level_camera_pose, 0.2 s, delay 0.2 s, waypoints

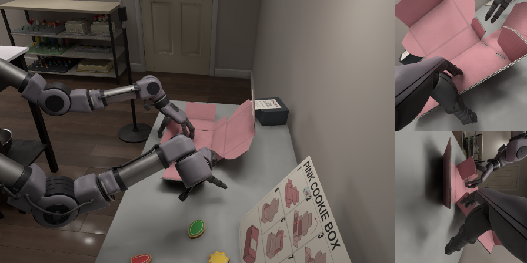R 64 647 724, 62 71 34, -46 -1 89, 96, tips 15 -12 123, 26 105 124, 5 106 125, -11 40 66, -27 38 59. L -75 686 975, -6 99 -9, -99 -5 14, 96, tips 16 12 121, 25 -99 127, 5 -107 124, -16 -106 122, -40 -102 103. Base. Camera 1506, 1 56 83, 100 -2 0
R516662431562571534454499589096t500500500i500500500m500500500r500500500l500500500 L481671494494599491401495514096t500500500i500500500m500500500r500500500l500500500 B500500500

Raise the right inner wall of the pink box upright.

R513660427557575533462488592082t500513501i499487501m500491500r500500499l500500499 L480673494490599491401492514096i500498499m500504502
